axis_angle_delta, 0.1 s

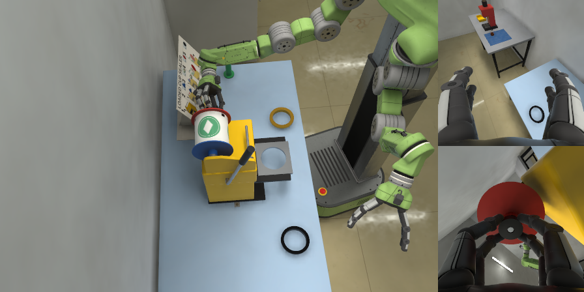R 662 -44 390, 26 97 0, -61 16 -77, 21, tips 18 -19 146, 18 18 146, -18 18 145, -18 -18 146. L 364 608 532, 57 58 -58, 71 -70 0, 126, tips 18 74 147, 18 -74 147, -18 -74 147, -18 74 147. Base. Camera 811 810 1667, -9 -48 -87, -95 31 -7

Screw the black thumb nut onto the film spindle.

right position: 0.1 0.0 -0.1; rotation: -0.53 0.85 0.05 0.1; gripper: 0.7; thumb: 0.0 0.6 -0.2; index: 0.1 -0.8 -0.3; middle: 0.1 -0.7 -0.2; ring: 0.1 0.8 -0.2
left position: 0.1 0.0 0.0; middle: 0.0 0.0 0.0
base: 0.0 0.0 0.0
